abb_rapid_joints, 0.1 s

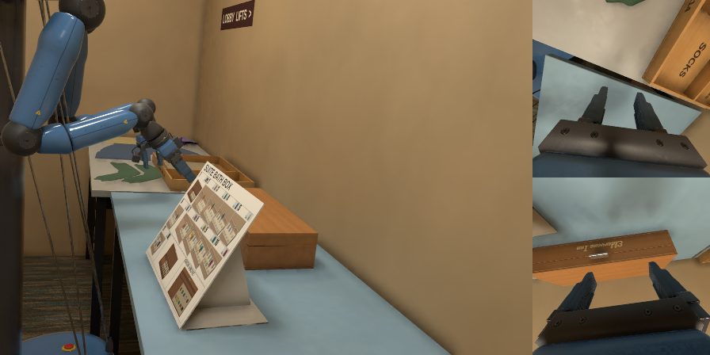R joints -17 -28 137 -9 -68 13, 398 -155 1010, 67 5 -74, -7 100 0, 93. L joints 23 -13 122 2 -97 -98, 370 330 936, 20 5 -98, 95 24 21, 48. Torso joints 783. Base. Camera 65 -1679 1344, 36 91 -20, 93 -34 11
T_ROB_R: MoveAbsJ [-16.7,-27.7,136.5,-9.2,-67.8,12.9], vmax, fine, tool0;
T_ROB_R: g_MoveTo 92.9;
T_ROB_L: MoveAbsJ [22.9,-13.1,122.2,2.0,-97.3,-98.3], vmax, fine, tool0;
T_ROB_L: g_MoveTo 47.9;
Set_torso [783.3];
Set_base [0.0,0.0,0.0];

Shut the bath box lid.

Stop;
